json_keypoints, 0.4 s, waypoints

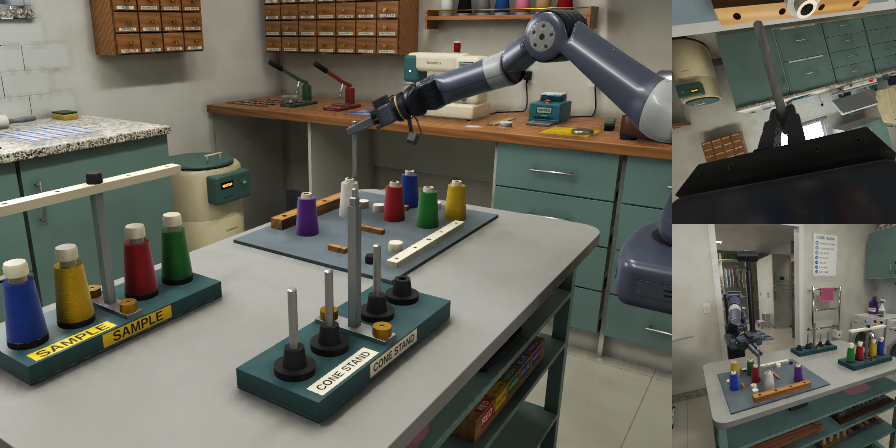R 867 -94 1016, 85 28 -44, -31 95 0, 11. Base. Camera -32 1207 1274, 56 -77 -31, -81 -59 -1
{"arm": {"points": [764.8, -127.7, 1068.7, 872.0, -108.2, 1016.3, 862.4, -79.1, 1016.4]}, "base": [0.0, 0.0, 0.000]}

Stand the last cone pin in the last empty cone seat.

{"arm": {"points": [644.3, -84.7, 1086.0, 731.3, -20.5, 1033.0, 718.0, -5.6, 1033.0]}, "base": [0.0, -0.1, 0.000]}
